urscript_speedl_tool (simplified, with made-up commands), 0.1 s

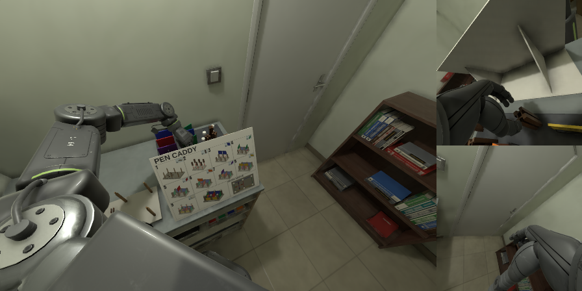R 428 116 253, 0 100 0, 39 0 92, 81, tips 13 -10 103, 18 89 104, 3 90 105, -11 90 102, -24 88 86. L -160 553 458, 0 100 0, -85 0 53, 35, tips 13 -16 104, 20 -63 105, 5 -63 105, -8 -33 56, -17 -33 50. Base. Head 23 49. Camera 678, 0 75 66, 100 0 0

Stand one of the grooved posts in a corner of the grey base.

right: speedl(in_tool([0.000, 0.000, 0.000, 0.00, 0.00, 0.00]), a=5)
right: rq_move(0)
right: set_thumb([0.000, 0.000, 0.000])
right: set_index([0.000, 0.000, 0.000])
right: set_middle([0.000, 0.000, 0.000])
right: set_ring([0.000, 0.000, 0.000])
right: set_little([0.000, 0.000, 0.000])
left: speedl(in_tool([0.000, 0.000, 0.000, 0.02, 0.03, 0.03]), a=5)
left: rq_move(143)
left: set_thumb([0.000, 0.000, 0.000])
left: set_index([0.000, 0.000, 0.000])
left: set_middle([0.000, 0.000, 0.000])
left: set_ring([0.000, 0.000, 0.000])
left: set_little([0.000, 0.000, 0.000])
set_base([0.000, 0.000, 0.00])
set_head([0.00, 0.00])
